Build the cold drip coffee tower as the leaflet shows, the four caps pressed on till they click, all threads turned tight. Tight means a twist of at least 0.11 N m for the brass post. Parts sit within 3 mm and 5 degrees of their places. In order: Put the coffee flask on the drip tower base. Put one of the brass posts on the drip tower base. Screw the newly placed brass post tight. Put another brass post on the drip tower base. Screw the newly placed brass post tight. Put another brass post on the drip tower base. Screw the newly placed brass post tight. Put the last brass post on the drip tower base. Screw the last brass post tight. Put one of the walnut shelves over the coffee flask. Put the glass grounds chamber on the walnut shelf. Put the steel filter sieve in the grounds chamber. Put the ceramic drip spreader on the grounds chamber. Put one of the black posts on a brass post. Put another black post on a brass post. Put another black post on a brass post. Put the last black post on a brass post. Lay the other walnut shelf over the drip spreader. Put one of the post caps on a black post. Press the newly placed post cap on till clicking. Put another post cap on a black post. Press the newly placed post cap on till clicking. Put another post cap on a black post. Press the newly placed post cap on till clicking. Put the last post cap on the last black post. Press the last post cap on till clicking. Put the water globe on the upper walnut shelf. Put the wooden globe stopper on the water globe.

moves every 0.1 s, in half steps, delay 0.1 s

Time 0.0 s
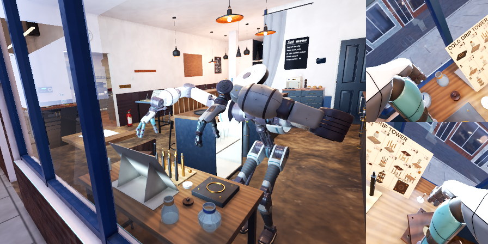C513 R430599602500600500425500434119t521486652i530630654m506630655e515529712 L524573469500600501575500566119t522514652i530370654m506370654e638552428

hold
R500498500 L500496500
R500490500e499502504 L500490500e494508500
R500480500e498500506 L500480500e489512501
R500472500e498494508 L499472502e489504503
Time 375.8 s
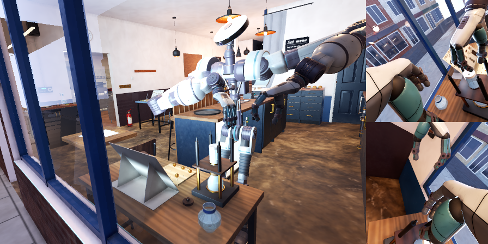C513 R552560489501600495513495401029t522533653i534582654m509583655e455541575 L583546443474597496596526514068t521486653i534398655m509398654e717460492

R414508555502506501500t500489500i500510500m500510500e449492594
R414524555504506501500t500489500i500511500m500511500e454500607
R415528553504506501500t500489500i500511500m500511500e459500611
R417528554502506501500t500488500i500511500m500511500e462494614
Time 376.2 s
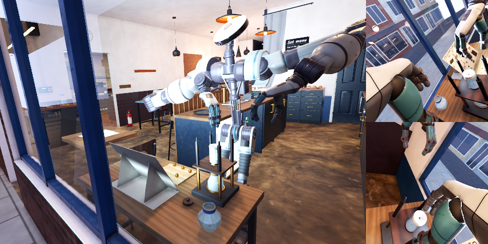C513 R532562503500600496508496400057t521519653i534597655m509597655e442538601 L582546444474597496596526514068t521486653i534398655m509398654e717460492

R418532556502506501500t500488500i500511500m500511500
R416528556502506501500t500488500i500511500m500511500
R414528555504506501500t500489500i500511500m500511500
R416530556504506501500t500490500i500510500m500510500
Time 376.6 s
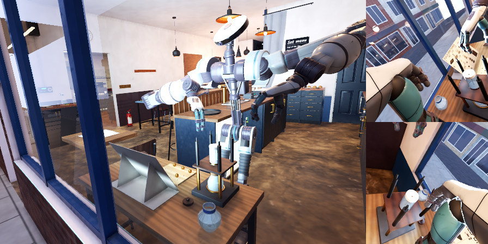C513 R516568513500600497504497400082t521506653i534609655m509609655e437538620 L582546444474597496596526514068t521486653i534398655m509398654e717460492

R417530554502506499500
R417530554502506499500e495466617
R417532554502506501500e499462610
R419534554502506501500
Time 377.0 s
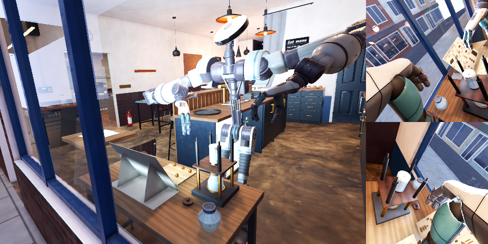C513 R495575527500600499499499400099t521498653i534617655m509617655e435530652 L583546444474596496596526514068t521486653i534398655m509398654e717460492

R419538554502506501500
R417536552502506501500
R419540552 L500500500
R421544553502506501500
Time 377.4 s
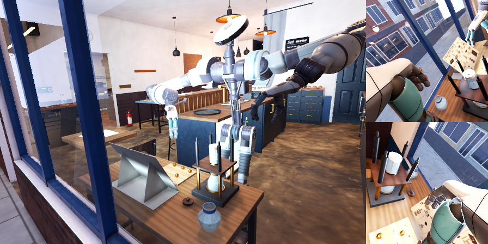C513 R480583537500600500496500400099t521498653i534617655m509617655e437525668 L583546444474597496596526514068t521486653i534398655m509398654e717460492

R421546553502506501500
R422546551502506501500
R422548549502506501500
R424552549502506501500
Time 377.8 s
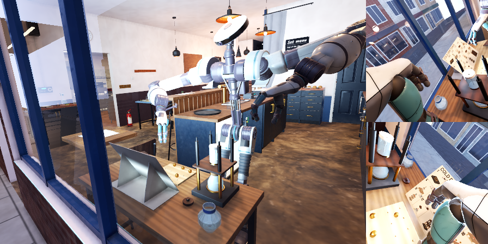C513 R463593549500600501492501400099t521498653i534617655m509617655e442518684 L583546444474597496596526514068t521486653i534398655m509398654e717460492

R424552549502506501500
R426552550
R426552550500504500500
R426554550502506501500
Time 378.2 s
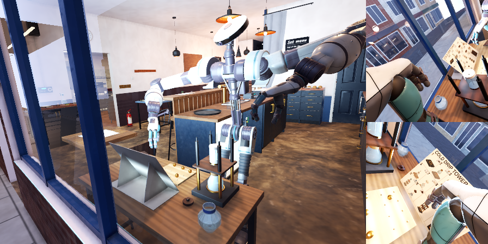C513 R447604560500600502488502401099t521498653i534617655m509617655e445514692 L583546444474597496596526514068t521486653i534398655m509398654e717460492

R426554548502506501500e505486512
R425554548502506501500
R424552549502506501500
R426556550502506501500
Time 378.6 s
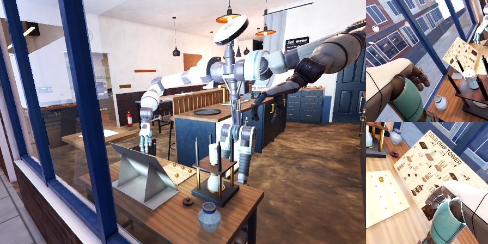C513 R430616571501600504484504401099t521498653i534617655m509617655e447511696 L583546444474597496596526514068t521486653i534398655m509398654e717460492

R425554548500506500500
R426552550502504501500
R426552550502504501500
R427550546502506501500
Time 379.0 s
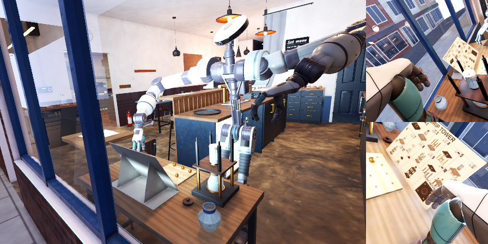C513 R414628582501600505481505402099t521498653i534617655m509617655e447512697 L583546444474597496596526514068t521486653i534398655m509398654e717460492

R434548542502506501500
R449538534
R463524523499502502500
R482512514
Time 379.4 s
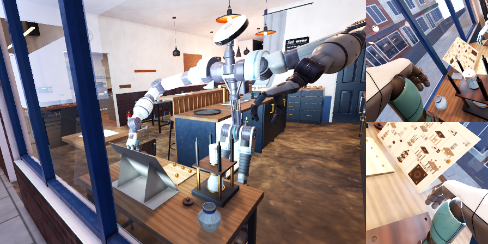C513 R401637590502600505477506403099t521498653i534617655m509617655e447515695 L582546444474597496596526514068t521486653i534398655m509398654e717460492

hold
R500500500
hold
R501502498
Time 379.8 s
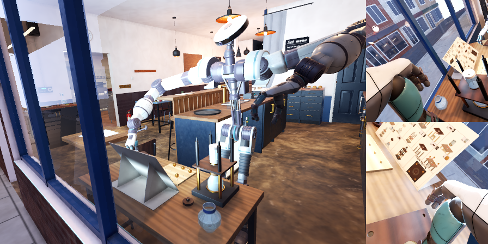C513 R400638591501600505477505403099t521498653i534617655m509617655e447516695 L583546444474597496596526514068t521486653i534398655m509398654e717460492

R502516499
R505532497
R503538497
R501532498
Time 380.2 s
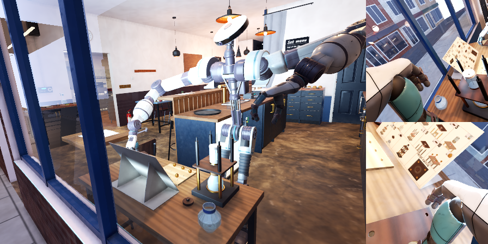C513 R400643591501600505477505403099t521498653i534617655m509617655e447519693 L583546444474597496596526514068t521486653i534398655m509398654e717460492

R500520500
hold
Rt500501500
Rt500502500i500498500m500498500
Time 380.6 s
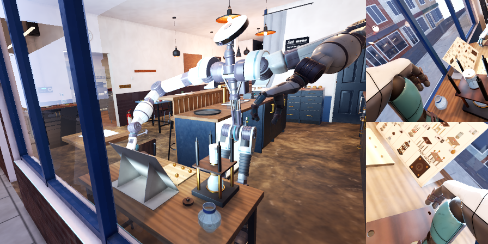C513 R400645590501600506477506403099t521497653i534617655m509617655e446521692 L583546444474597496596526514068t521486653i534398655m509398654e717460492

Rt500506500i500495500m500495500
hold
Rt500507500i500495500m500495500
Rt500507501i500495500m500495500
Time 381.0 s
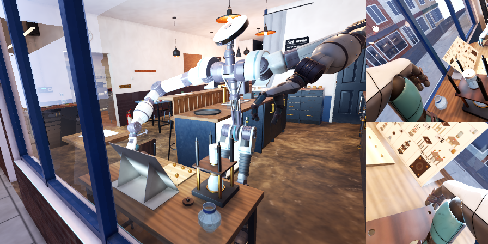C513 R400646591502600506477506403093t521499653i534613655m509613655e446521692 L583546444474597496596526514068t521486653i534398655m509398654e717460492

Rt500508501i500495500m500495500
Ri500501500m500495500
Rm500495500
Rm500500499
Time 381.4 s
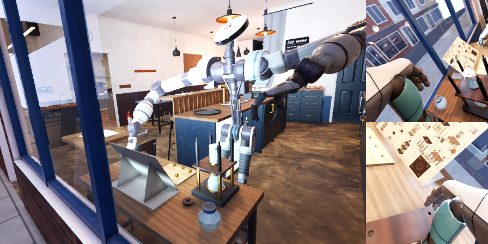C513 R400645591502600506477507403088t521500653i534610655m509607655e446521692 L583546444474597496596526514068t521486653i534398655m509398654e717460492

Rm500501500
Rm500502500
hold
Rt500504501i500499500m500498500
Rt500508501i500497500m500496500
Rt500512501i499495501m500495500
Ri499496500
Ri500497500m500497499
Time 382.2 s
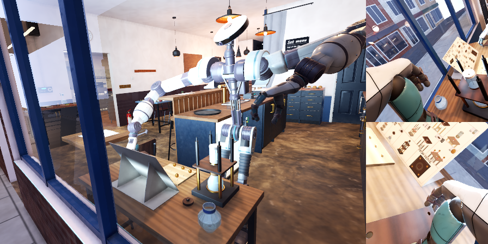C513 R400645591502600506477507403085t521501653i534609655m509605655e446521692 L583546444474597496596526514068t521486653i534398655m509398654e717460492

Rt500511500i500498500m500497499
R501506498498500501500i500497500
Rt500511500
Rt500511500i500497500m500497500
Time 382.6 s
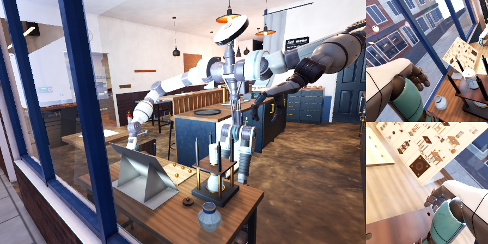C513 R400645591502600507477507403080t521504653i534607655m509603654e446521692 L583546444474597496596526514068t521486653i534398655m509398654e717460492

Rt500512500i500497500m500496500
hold
Rt501512500i499496500
hold
Rt501513500m500496500
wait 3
R502502501491500502500
R501500502485500502500
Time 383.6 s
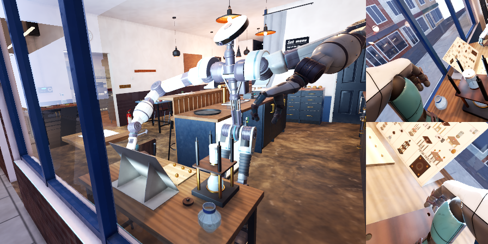C513 R400645591501600505477505403078t521505653i533605655m509602655e447520692 L583546444474597496596526514068t521486653i534398655m509398654e717460492

R501500502482500503500
R502500501482500503500
R502500501482500503500
R502502501482500505500
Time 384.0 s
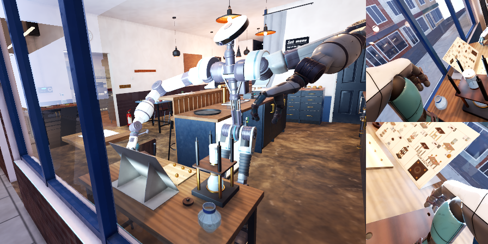C513 R400644591500600497477497403077t521506653i534605655m509602655e448520695 L583546444474597496596526514068t521486653i534398655m509398654e717460492

R501504498
R501506496
hold
hold
R504480493t499514501i500495500m500494499e500486506
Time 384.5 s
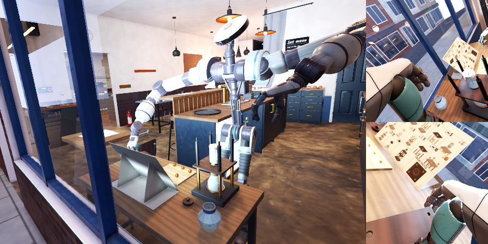C513 R400643592498600492477492403077t522506653i534605655m509602655e449520697 L583546444474597496596526514068t521486653i534398655m509398654e717460492

R507452491t499518500i499492499m500492498e500466515
R516424481t500518499m500491498e501452519
R533416472498498499500
R548420455500496500500t501518499i499492500
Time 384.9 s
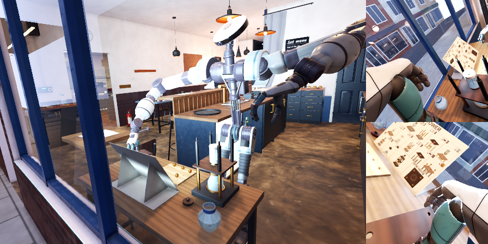C513 R402635590498600491477490403075t521507653i534605654m508602654e449513699 L582546444475597496596526514068t521486653i534398655m509398654e717460492

R563436447
R566444442502496499500
R565446439501494498500
R565446437501494498500
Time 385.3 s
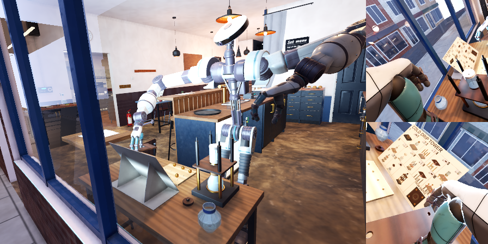C513 R414619579497600491480491403075t522508653i534605654m508602654e449507701 L583546444474597496596526514068t521486653i534398655m509398654e717460492

R567444440502496499500
R569444440502496499500
R569446440502496499500
R567446440502494499500
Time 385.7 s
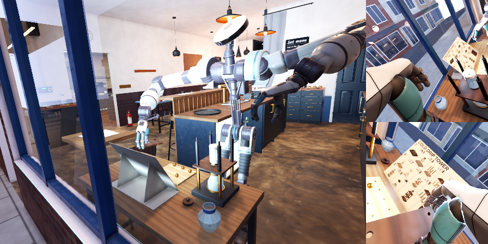C513 R430606564498600492484492402075t522508653i534605655m508602654e447509698 L583546444474597496596526514068t521486653i534398655m509398654e717460492

R567446440
R567446440501496498500e483516464
R567446438501494498500e481518457
R567448438502494501500e478524450
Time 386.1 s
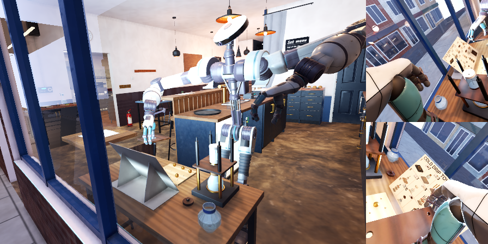C513 R443595552499600492486492401075t522508653i534605655m508602654e445512693 L582546444474597496596526514068t521486653i534398655m509398654e717460492

R569452438502494501500e479530442
R572454437502494499500e478532436
R570452434502496499500e479532428
R572458435502496499500e479534419
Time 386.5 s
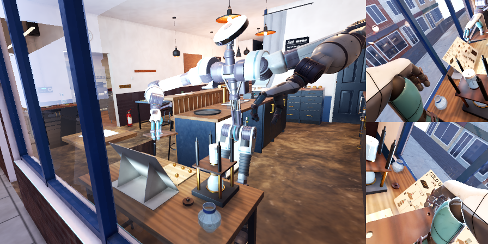C513 R458584538499600493491493401075t522508653i534605655m508602654e440518681 L582546444474597496596526514068t521486653i534398655m509398654e717460492

R572460435502494501500e478534413
R573462433502494501500e481532405
R574464434502494501500e487530399
R575466432e490526393
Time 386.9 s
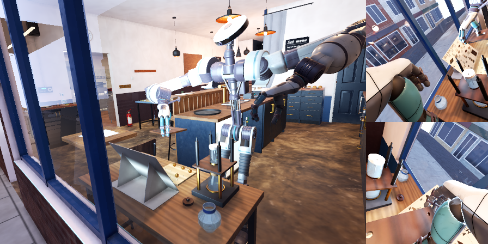C513 R473576524500600495494495400075t522508653i534605655m508602654e436526662 L583546444475597496596526514068t521486653i534398655m509398654e717460492

R577470432502496501500
R577472432502494499500
R575470432502494501500
R575472432502494501500
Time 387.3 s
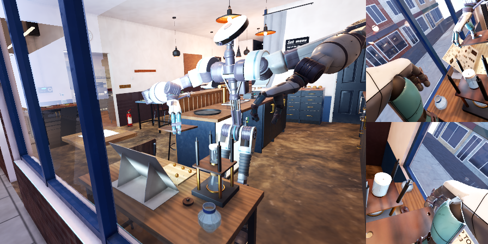C513 R490569509500600496498496400075t522508653i534605655m508602654e434531638 L583546444475597496596526514068t521486653i534398655m509398654e717460492

R575474432e513506385
R575472432500496500500e517500386
R575472432502494501500e523500388
R577474432502494499500e529498388
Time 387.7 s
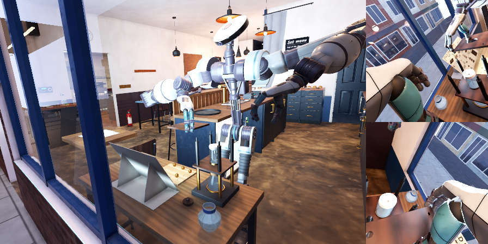C513 R506563494500600497501497400075t522508653i534605655m508602654e437533612 L582546444475597496596526514068t521486653i534398655m509398654e717460492

R574474434500494500500e531494395
R566482442500494500500e533496410
R555492451e530498428
R536506468500498500500e522504456
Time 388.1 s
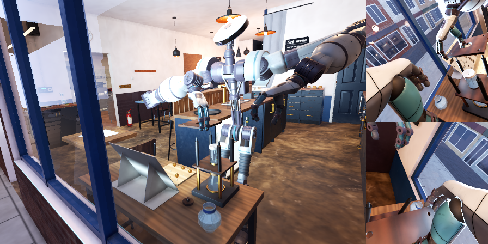C513 R521558480500600498506498400075t522508653i534605655m508602654e443533589 L583546444475597496596526514068t521486653i534398655m509398654e717460492

R519520484
R508524494
R502528499
R500530500
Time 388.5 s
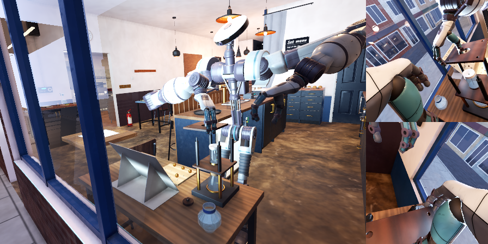C513 R527561475500600498507498400075t522508653i534605655m508602654e447535583 L583546444474597496596526514068t521486653i534398655m509398654e717460492

R500526500
R500514500
R500504500
hold
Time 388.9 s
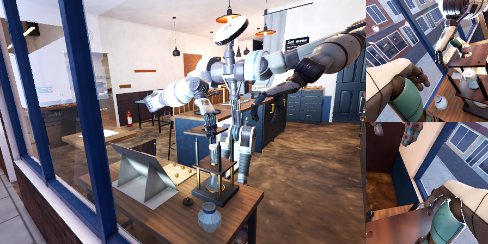C513 R527567475500600498507498400075t522508653i534605655m508602654e448538585 L582546444474597496596526514068t521486653i534398655m509398654e717460492

hold
R509502490502500501500
R520502479504500501500
R526502472
R526502472504500501500
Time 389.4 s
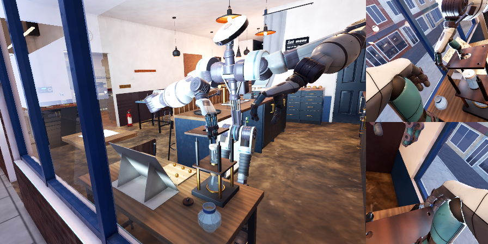C513 R529567473500600499507499400075t522508653i534605655m508602654e449538581 L582546444474597496596526514068t521486653i534398655m509398654e717460492

R526504474
R525502478502502501500t501518500i498492500m501492499e519494470
R517506484e514496479
R510508488e508502488
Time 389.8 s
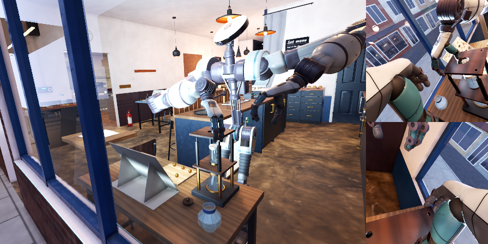C513 R535568467499600501506501400075t522508653i534605655m508602654e454538574 L583546444474597496596526514068t521486653i534398655m509398654e717460492

R505510495
hold
hold
hold
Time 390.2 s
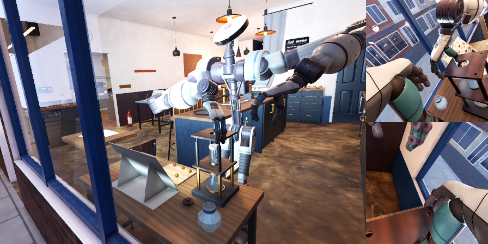C513 R536570465499600501506501400075t522508653i534605655m508602655e455538572 L582546444474597496596526514068t521486653i534398655m509398654e717460492

hold
hold
R500502500
R500506500502498501500
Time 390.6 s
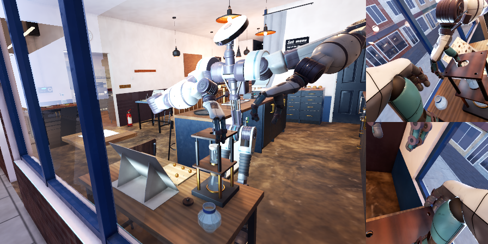C513 R536570465499600501506501400075t522508653i534605655m508602655e455538572 L583546444474597496596526514068t521486653i534398655m509398654e717460492

R500510500
R500508500
R500508500
R500508500
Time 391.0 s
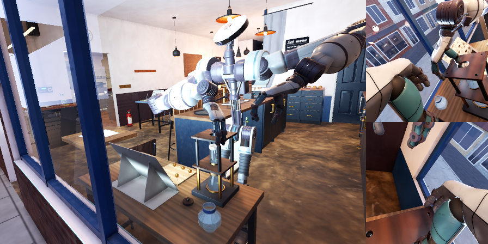C513 R536572465499600501507501400075t522508653i534605655m508602655e455539572 L582546444474597496596526514068t521486653i534398655m509398654e717460492

hold
hold
hold
R500506500
R500514500
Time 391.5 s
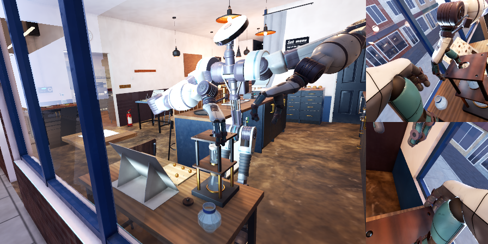C513 R536573465499600501507501400075t522508653i534605655m508602655e455540573 L582546444474597496596526514068t521486653i534398655m509398654e717460492

R500518500
R500516500t500513500i498493500m501494499
Rt500504500i499498500m500498500
R500502500t500499500i500501500m500501500
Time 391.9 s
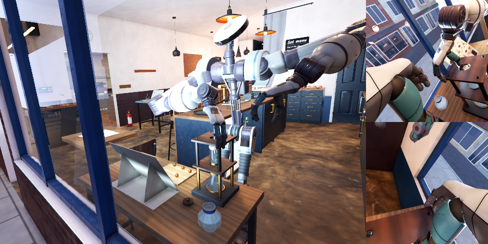C513 R536576465499600501507501400076t522508653i534605655m508602655e456542573 L582546444474597496596526514068t521486653i534398655m509398654e717460492

hold
Ri500501500m500501500
Rt500499500i500501500m500501500
Rt500497500i500503500m500503500
Rt500493500i500507500m501509500
Rt500490500i500510500m501514500
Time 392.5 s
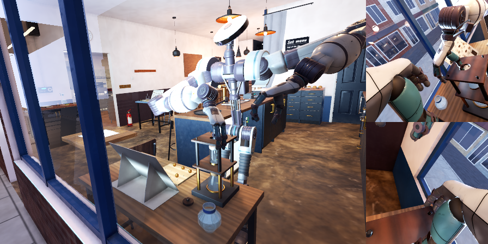C513 R536576465499600502507502400081t522505653i534608655m508605655e456542573 L582546444474597496596526514068t521486653i534398655m509398654e717460492

Rt499494500m501511500
Rt499499500m500505500
hold
hold
Rt500501500
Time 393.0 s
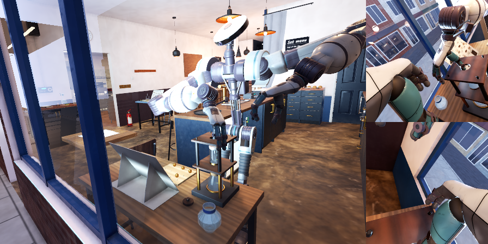C513 R536576465499600502507502400099t521498653i534618655m509618655e456542573 L583546444474597496596526514068t521486653i534398655m509398654e717460492

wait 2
R500496500
R500472500
R498448506498500499500
R489436524e479464509
R478440548t500501500i500498500m500499500
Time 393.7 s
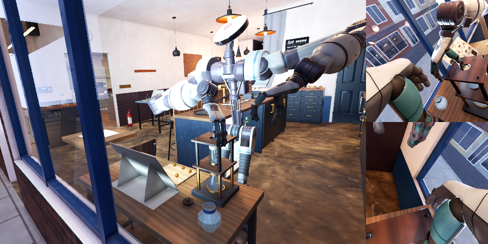C513 R536570465499600501507501400099t521498653i534618655m509618655e455539573 L582546444474597496596526514068t521486653i534398655m509398654e717460492

R466452571498498499500t500504500i500495500m500495500
R458476590498496499500t500508500i500492500m500492500
R454490597t500510500i500490500m500490500
R456496598501496498500t500510500i500489500m500489500e455494602
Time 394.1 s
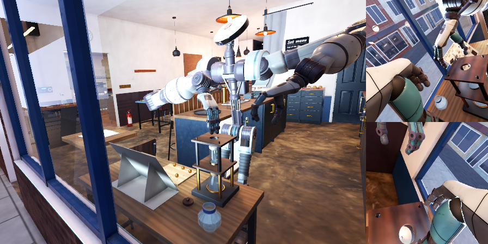C513 R529560480499600499508499400090t522502654i534613655m509613655e447535585 L583546444474597496596526514068t521486653i534398655m509398654e717460492

R456506598501496498500t500510500i500489500m500489500e457494609
R457514596500498500500t500510500i500489500m500489500e464496616
R457528594500498500500t500509500i500489500m500489500
R456534592500496500500t500509500i500495500m500495500
